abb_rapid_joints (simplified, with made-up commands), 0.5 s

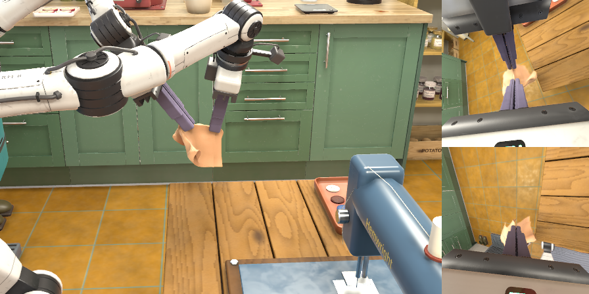R joints 93 9 -74 41 -78 97 -130, 589 -37 914, -12 37 -92, -27 -90 -33, 2. L joints 123 -1 -113 92 88 -74 68, 529 -23 917, 56 13 -82, -28 -90 -34, 2. Torso joints 239. Camera 390 -1086 1325, 18 90 -40, 98 -20 0
T_ROB_R: MoveAbsJ [93.4,8.6,-74.0,40.7,-78.1,96.8,-130.0], v10, fine, tool0;
T_ROB_R: g_MoveTo 2.0;
T_ROB_L: MoveAbsJ [122.8,-0.6,-113.1,92.0,87.9,-74.5,68.4], v10, fine, tool0;
T_ROB_L: g_MoveTo 1.8;
Set_torso [239.0];

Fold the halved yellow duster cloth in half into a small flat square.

T_ROB_R: MoveAbsJ [93.1,6.0,-73.2,37.0,-77.7,95.4,-132.5], v40, fine, tool0;
T_ROB_R: g_MoveTo 0.8;
T_ROB_L: MoveAbsJ [123.1,0.0,-114.2,92.5,87.5,-76.0,68.3], v40, fine, tool0;
T_ROB_L: g_MoveTo 0.2;
